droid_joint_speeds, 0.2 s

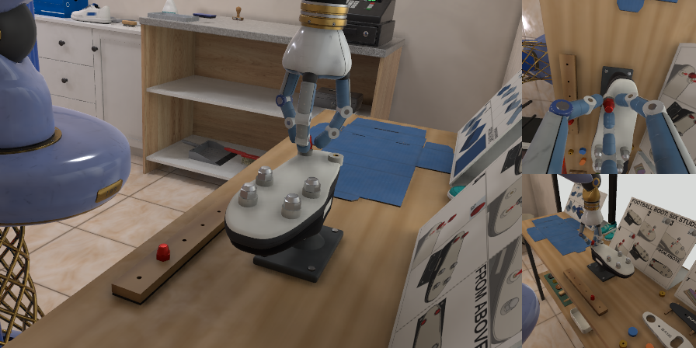R joints -34 29 -30 95 16 61 23, 524 96 154, -1 0 -100, 92 -40 -1, 23, tips 0 -19 146, 17 10 147, -17 10 147. Torso joints 494. Base. Camera 703 -518 356, -34 86 -38, 91 40 8

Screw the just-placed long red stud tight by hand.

[0.33, -0.07, 0.49, -0.01, -0.31, -0.05, -1.86, 0.84, 0.000, 0.000, 0.000, 0.000, 0.000, 0.000, 0.000, 0.000, 0.000, 0.000, 0.000, 0.000, 0.00]
